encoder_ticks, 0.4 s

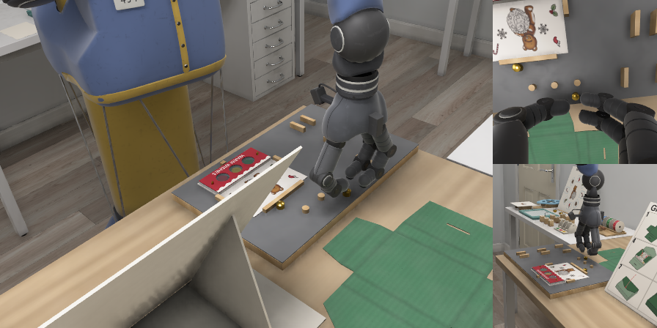R joints 115 9 -116 91 -67 25 75, 786 78 45, -1 1 -100, -11 99 1, 14, tips 0 -19 159, 15 17 160, -15 17 160. Torso joints 501. Base. Camera 1295 -373 579, -72 37 -59, 50 86 -7
3358,2153,727,3085,1282,2330,2901,14,0,-19,159,15,17,160,-15,17,160,501,0,0,2048

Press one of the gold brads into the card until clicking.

3352,2152,726,3086,1283,2319,2912,14,0,-19,159,15,18,160,-15,18,160,502,0,0,2048
